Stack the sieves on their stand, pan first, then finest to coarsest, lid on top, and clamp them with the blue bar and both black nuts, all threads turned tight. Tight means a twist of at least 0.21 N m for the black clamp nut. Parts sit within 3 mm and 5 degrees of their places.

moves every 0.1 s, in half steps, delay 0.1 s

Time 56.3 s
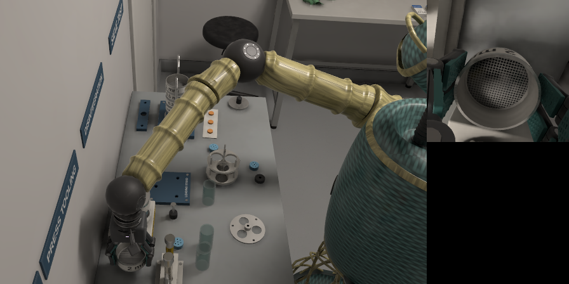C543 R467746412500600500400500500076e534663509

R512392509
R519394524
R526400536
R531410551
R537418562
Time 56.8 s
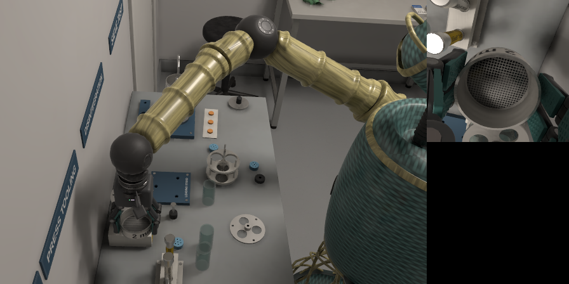C543 R472716420499600499400499500076e542645518

R541430573
R545442583
R545454590e546464584
R545462594502498499500
R545472599
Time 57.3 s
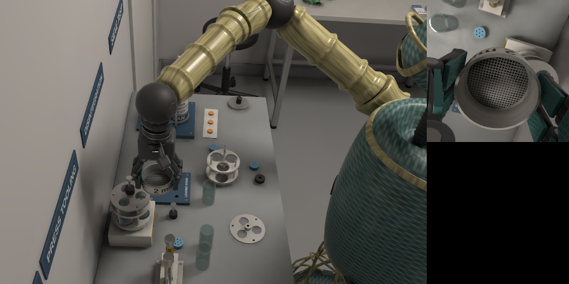C543 R483702439499600499400499500076e551636535

R545480602
R543486603
R540490602
R538496603
R538500606
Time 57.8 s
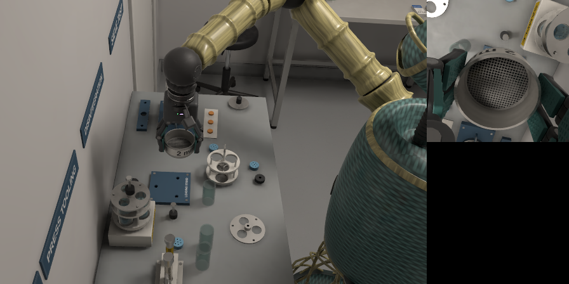C543 R496697469499600500400499499076e569633565

R536502607
R532504607
R530508608
R527512607
R526512606
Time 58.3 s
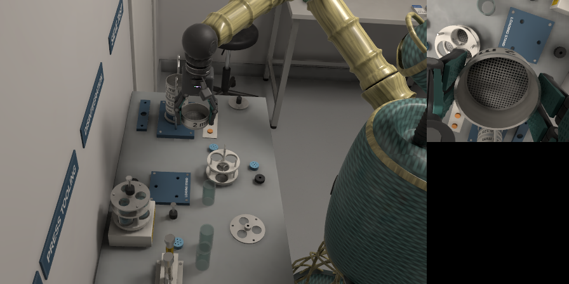C543 R504698495499600500400499499076e582636583

R523512608
R517512606
R514512606
R511514608
R505514606
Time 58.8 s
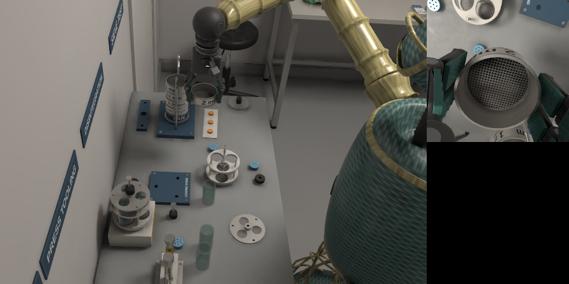C543 R509702528499600500400499499076e603645603

R498514606
R489514607
R477512605500500500500
R465510598
R450508576e487524505
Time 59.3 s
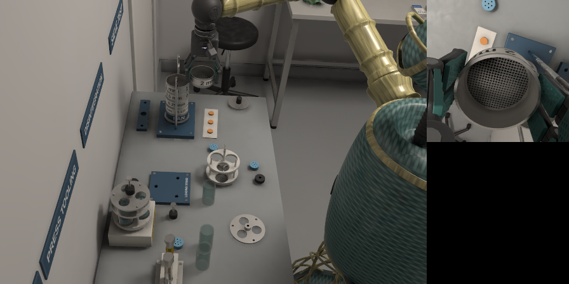C543 R506705554500600499400500499076e612651611

R441506549
R438508521
R440510501
R448510494
R455508494
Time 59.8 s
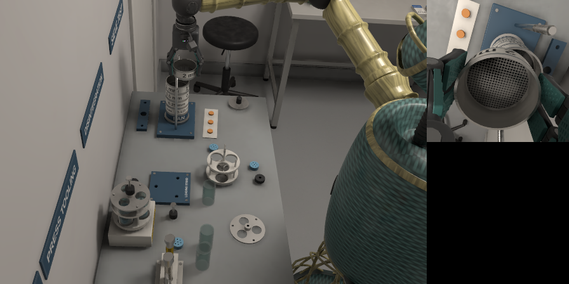C543 R490708564500600499400500499076e602655608

R473504498
hold
hold
R501498497
hold
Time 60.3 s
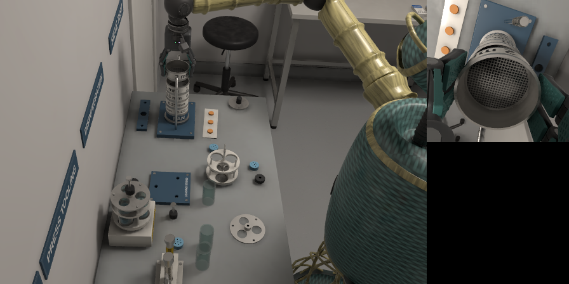C543 R487709564499600500400499499076e599655606

hold
hold
R501498497
hold
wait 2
R500510500
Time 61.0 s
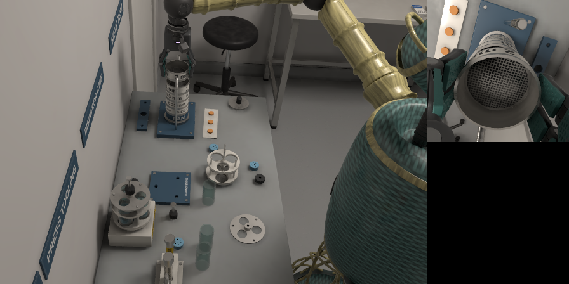C543 R486709563500600500400500499076e599655606

R500522500
R502522499
R502516499
R500512500
R500512500
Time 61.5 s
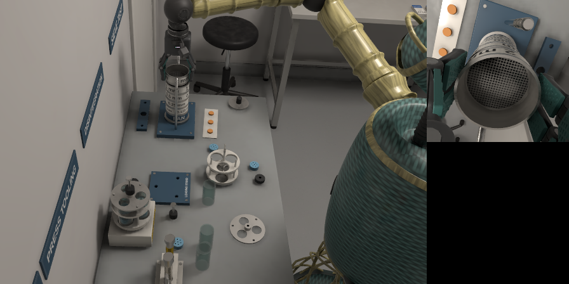C543 R487714563500600500400500499076e599657607

R500508500
hold
hold
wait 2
R499498498502498499510
R499498498502498499507
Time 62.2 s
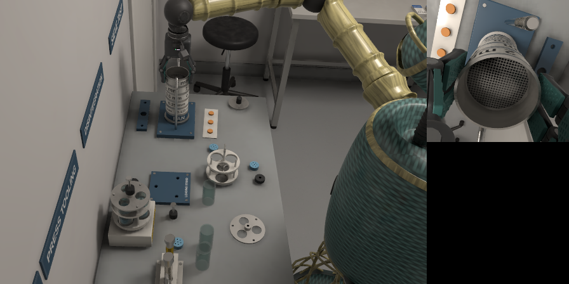C543 R487715564500600500400500499076e598657607

R499500498500500500500
hold
R502486499
R502464499
R503444498
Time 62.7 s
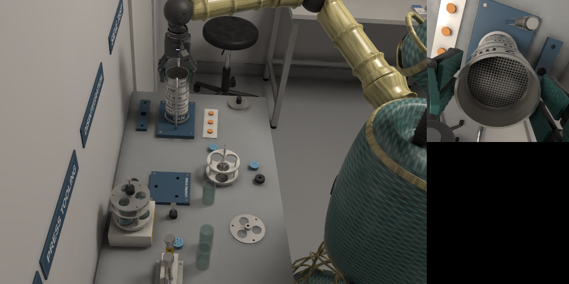C543 R487713564500600500400500498083e599656607

R509434499
R528440504
R555456507
R578474509
R588484510
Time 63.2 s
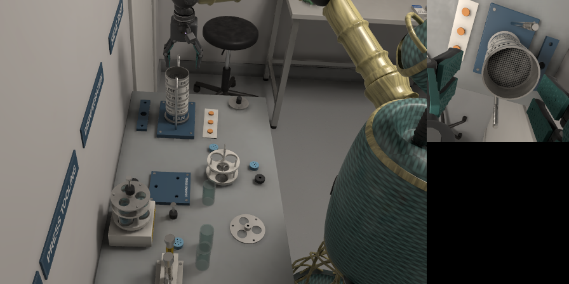C543 R493700564500600500400500498083e605651608

R580492508499500498493
R561494505
R539498502
hold
hold
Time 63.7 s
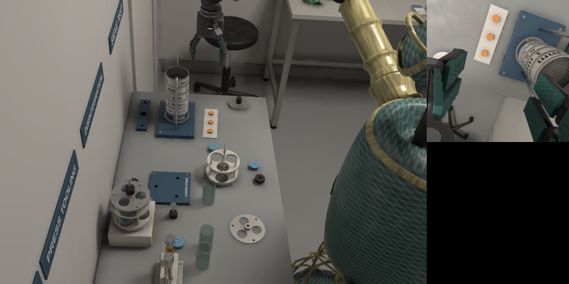C543 R511697566499600500400499498076e621651614

hold
hold
hold
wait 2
R500500500501502502500
R502502503503506501500
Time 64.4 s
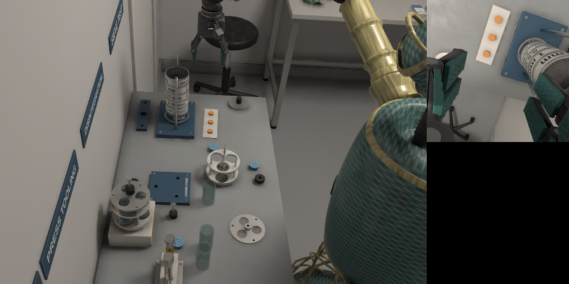C543 R511697566500600500400500498076e621651614

R502506508504510502500
R502510511505514504500
R504512514506518506500
R506514517507524508500e522488501
R508516521508528509500e527482498
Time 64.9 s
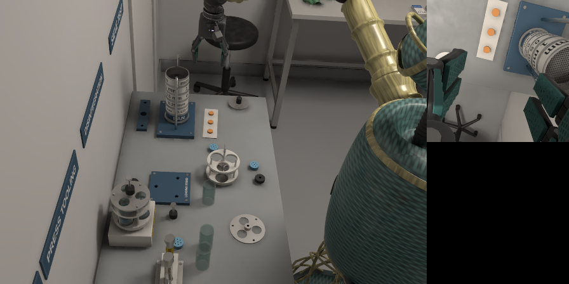C543 R512700569497600504401496511076e625650615

R510518524508532509500e529482499
R510522529507536512500e533484501
R511524533507538515500e536484502
R516526535508540516500e540484501
R519526535506542517500e542484500
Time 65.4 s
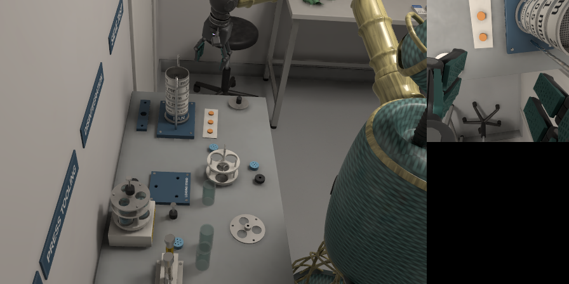C543 R515705576489599512409485539076e632647615

R519526535504544519500e544484499
R523528538503546521500e548486499
R526530536502546522500e551488500
R529530534500544523500e551488500
R530532531497544523500e551490500
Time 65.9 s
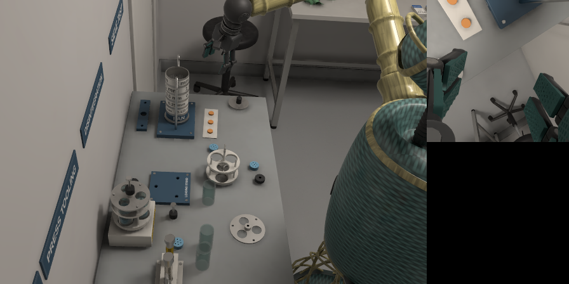C543 R521714587478595523441468574076e647642615

R531534528494544525500e550492498
R532532523492542526500e553494499
R532530518491538524500e550496498
R534532514488538523500e547498497
R534532510486536523500e548500499
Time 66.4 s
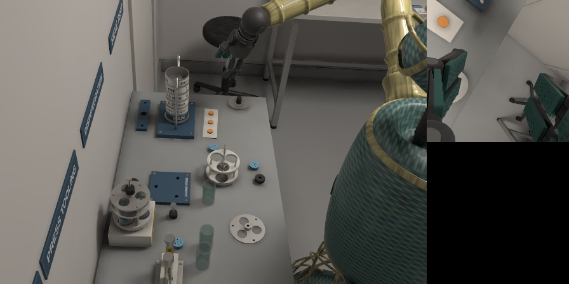C543 R529722594467590528477464591076e658641615

R534530506485534521500e546502498
R531530500484530519500e541504499
R528528497484528519500e538504498
R527526495482526517500e537504499
R525524492483524515500e532506499
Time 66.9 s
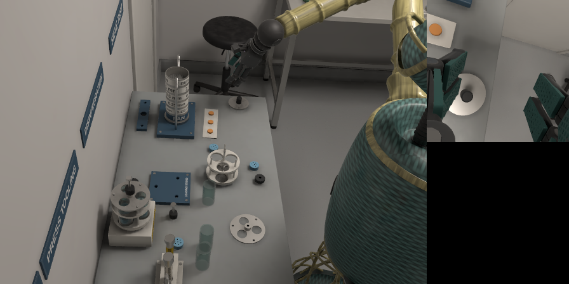C543 R538732595457586526516479597076e672642614

R522520489485520514500e529506499
R521518488486518511500e527504498
R517514490487514510500e522504498
R514514489489512509500e518504499
R509510492491510505500e512502500
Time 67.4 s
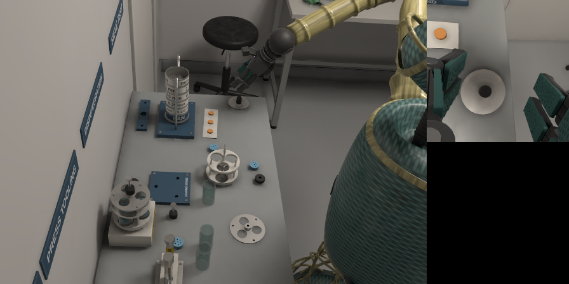C543 R544737593451584522533495594076e679644614

R508506493493506504500e509502499
hold
hold
R499500498
hold
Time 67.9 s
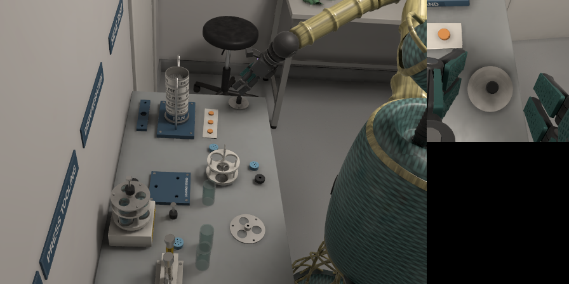C543 R545738592449584520537500593076e680644614

hold
R495520503
R488542507
R487554505
R490554503
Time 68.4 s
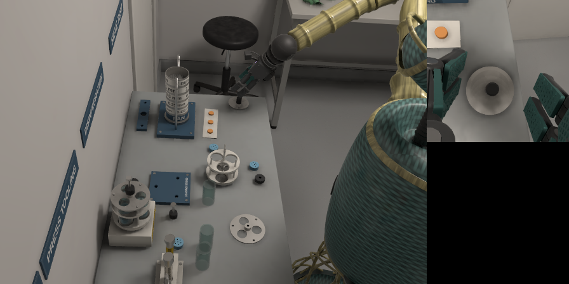C543 R543744593449584520537500593076e675646616

R497546502
R498536501
R500520500
hold
hold
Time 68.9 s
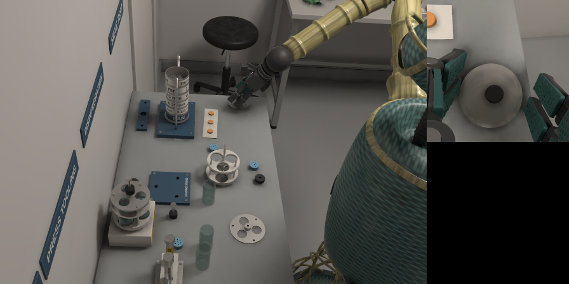C543 R543754594449584520537500593076e672650618

R499498498
R499500498500500500460
R499500498500500500460
R500498500500500500460
R500498500500500500460
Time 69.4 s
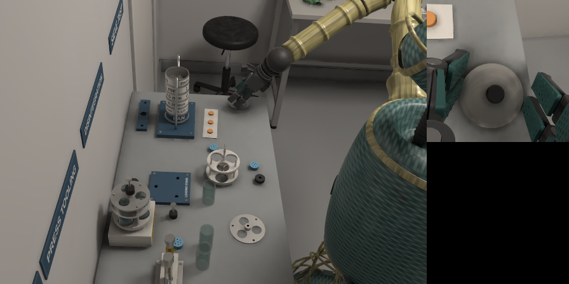C543 R543754593449584520537500593063e672650618

R499498498500500500462
R499500498
hold
hold
R500496500
R500478500
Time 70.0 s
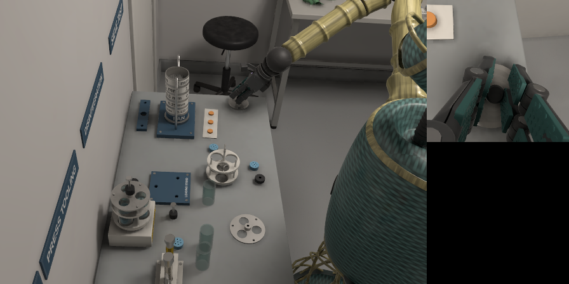C543 R543754593449584520537500593019e672649618

R498454497
R486436488500496500500
R472428480500492500500
R455424471499490498500
R447422466500488500500
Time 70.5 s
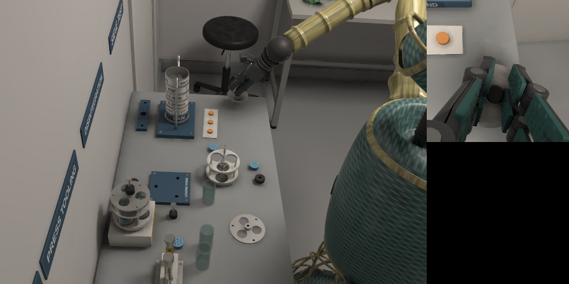C543 R539741591448584519534500594019e673642614

R442416462500486500500e466452474
R445416463500484500500
R446416465500484500500
R448416464501484502500
R447416462499484503500
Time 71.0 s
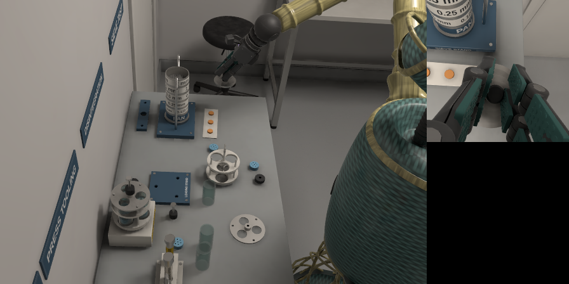C543 R525719582447584512522500598019e663628607

R442418462498484501500
R437428461500484500500
R430436458500484500500
R422452456501486502500
R414468458499488503500
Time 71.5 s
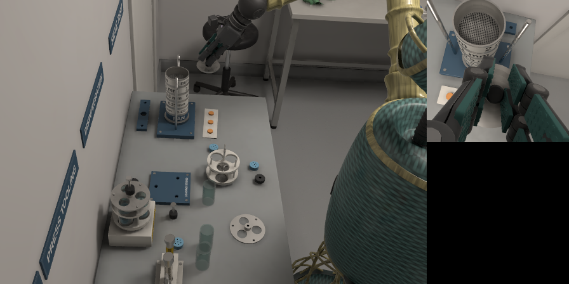C543 R509698571446584504507500600019e652622601

R417490466499490503500
R427506479498492501500
R443514490
R460514499501498502500
R479508501
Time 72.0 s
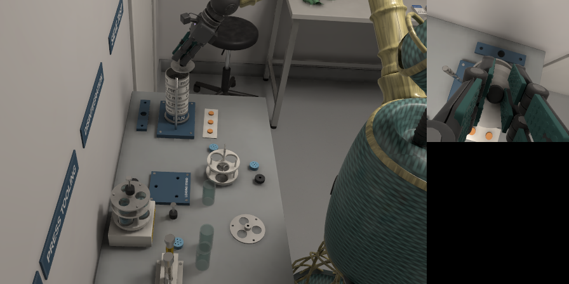C543 R487696564446584499499501600019e630621597

hold
R500500500
hold
hold
hold
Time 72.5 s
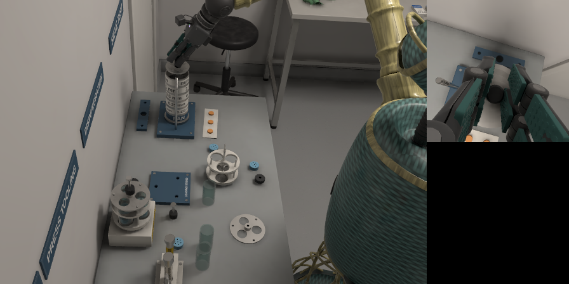C543 R485697564445584499499500600019e629621597

R503498501
hold
hold
hold
R501512497
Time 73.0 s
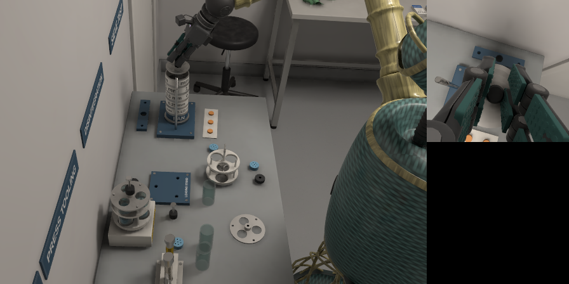C543 R486697564445584499499500600019e629621597

R501522497
R499522498
R499516498
R501514497
R501514497
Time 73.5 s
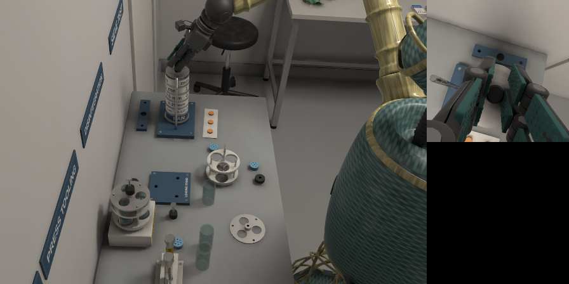C543 R485702564445584499499500600019e628622597

hold
R500502500
hold
hold
R500502500500500500525
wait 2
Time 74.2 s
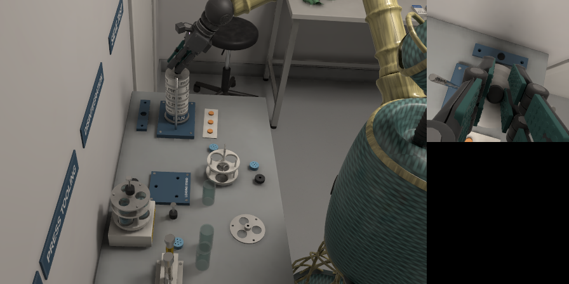C543 R486703564445584499499500600027e628622597

hold
hold
hold
R502488499
R507468500
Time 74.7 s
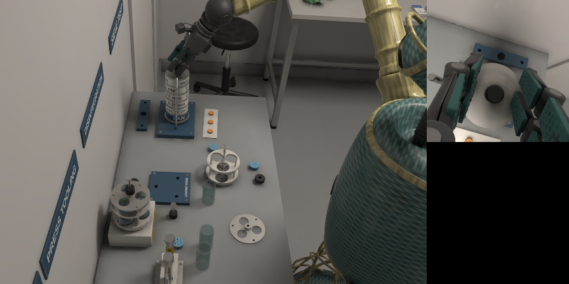C543 R486703564445584499499500600044e628622597

R509452499500502500500
R506450499499506498500
R488464503495514496500
R460480508493524492500
R439500511490534487500
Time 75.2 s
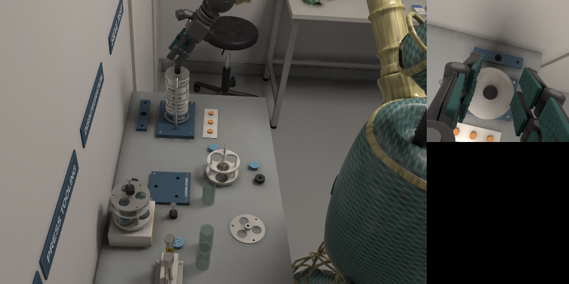C543 R485693565447585501506502600044e630619596

R427516514487544487500
R428532513486550485504
R434540511486552485500
R442548509486552485500
R451554508486552485500e413510447
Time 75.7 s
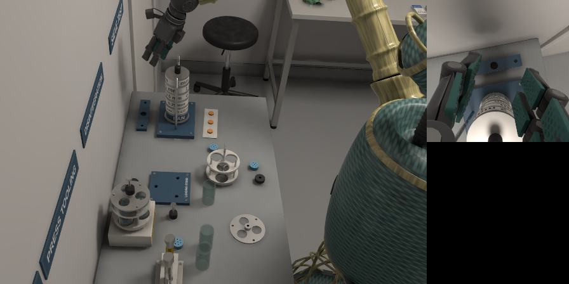C543 R467700568462592509548511587048e606617583

R461558505486550485500
R469562502487550487500
R476568503486552485500
R482572501486552485500
R489574497486550485500
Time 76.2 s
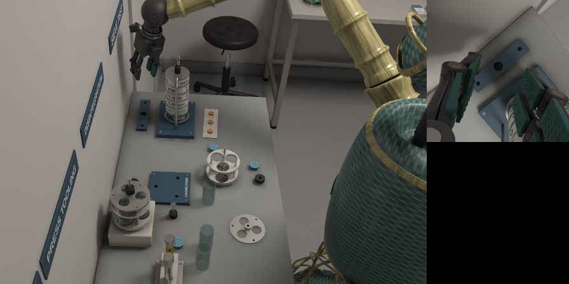C543 R458717569481598510585511552048e584623572

R497578495486550485500
R501580495486550485500
R499584494487546487500
R500574496491536489500
R498556497494520494500
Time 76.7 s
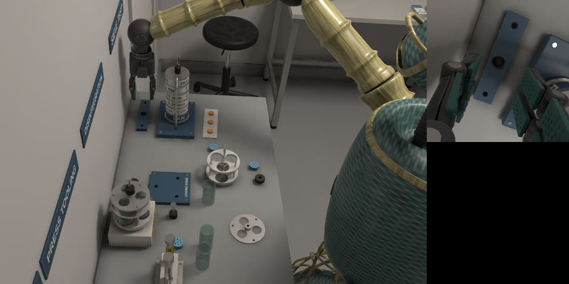C543 R457741568499600501600501506048e568637568

R499534498498508497500
hold
hold
R502498499
hold
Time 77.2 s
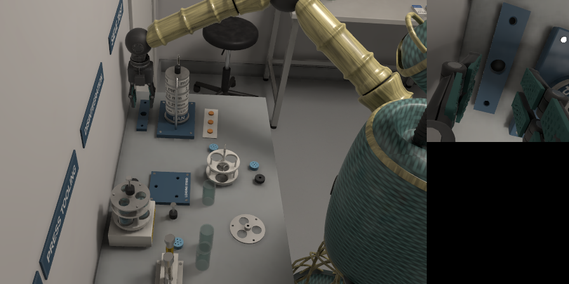C543 R456745568501600500600499502048e566640568

R500510500
R500526500e495508499
R501540502e490514499
R501546502e490518503
R500544500e490520503
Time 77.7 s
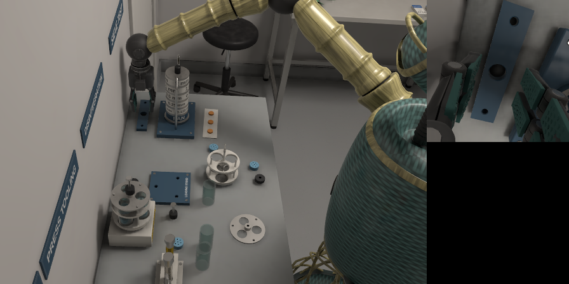C543 R457753568501600500600499502048e564643569

R500536500e492516502
R500524500e494512501
R500510500e498504501
hold
hold
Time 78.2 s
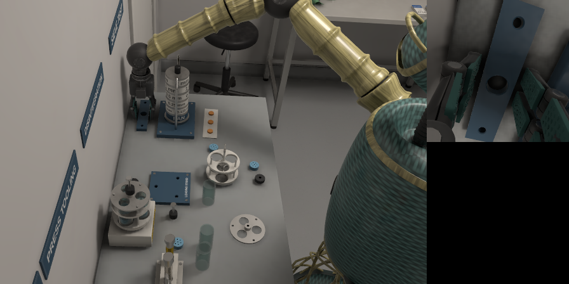C543 R457759568501600500600499502048e563646569

hold
R499500498500500500460
R499500498500500500460
R500500500500500500460
R500500500500500500490
R500488500500500500490
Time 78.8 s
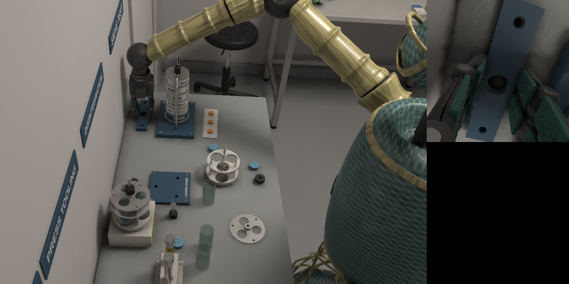C543 R456759568501600500600499502036e563646569

R500466500500500500490
R501442497
R502424496
R504410495
R506404494
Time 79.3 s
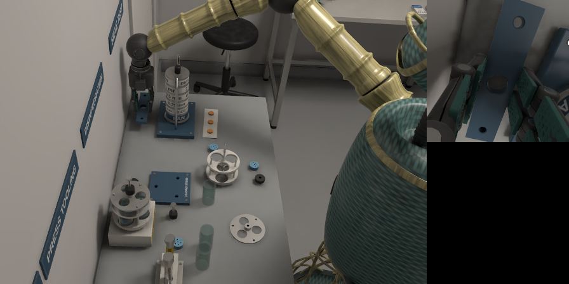C543 R457745568500600500600500502036e567638568

R509400492e532460499
R511398491e533468508
R511398491e533468504
R513400490500502500500
R517402490
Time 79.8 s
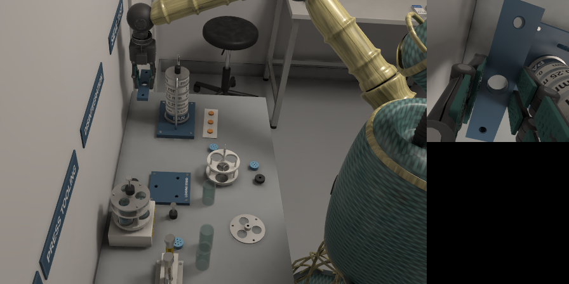C543 R459718566500600500600500502036e576628568

R520400490
R524408493
R528422492
R531446493
R533472497
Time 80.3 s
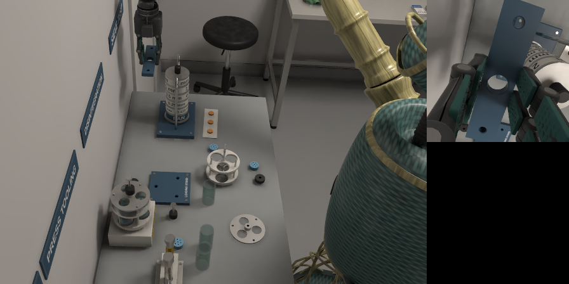C543 R465696564500600500600500501036e584619567

R526490501
hold
hold
hold
hold
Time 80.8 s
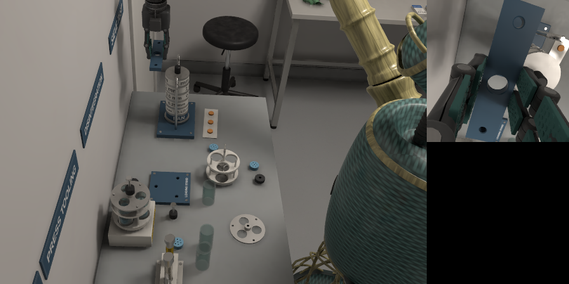C543 R470692564500600500600500501036e589616568

R522502498
R544506499
R561506501500502500500
R567506502499502498500
R554514500
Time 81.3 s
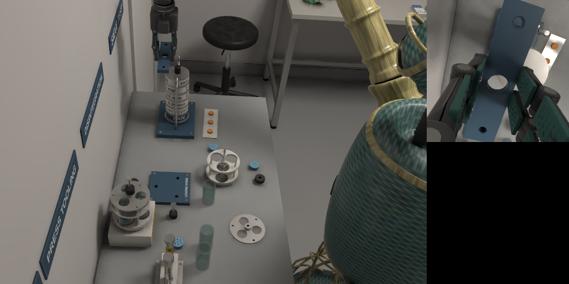C543 R478693564500600500600500501036e596613571

R535520500
R514520501
R504520500
R499518498
R499514498
